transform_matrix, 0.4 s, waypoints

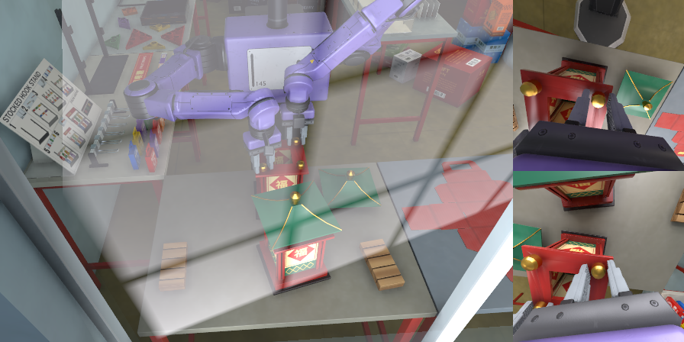R 421 -70 210, 0 0 -100, 34 -94 0, 33. L 309 38 210, 0 0 -100, -3 100 0, 33. Base. Camera 1232 -91 971, -72 0 -69, 4 100 -4
right matrix: 0.942 0.336 -0.002 0.421 0.336 -0.942 -0.003 -0.070 -0.003 0.002 -1.000 0.210; gripper: 0.033
left matrix: -1.000 -0.028 0.002 0.309 -0.028 1.000 -0.001 0.038 -0.002 -0.001 -1.000 0.210; gripper: 0.033
base: 0.000 0.000 0.000

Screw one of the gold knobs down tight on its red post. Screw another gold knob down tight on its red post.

right matrix: 0.686 0.728 -0.001 0.421 0.728 -0.686 -0.003 -0.070 -0.003 0.001 -1.000 0.210; gripper: 0.000
left matrix: -0.877 -0.480 0.002 0.309 -0.480 0.877 0.001 0.038 -0.002 0.000 -1.000 0.210; gripper: 0.000
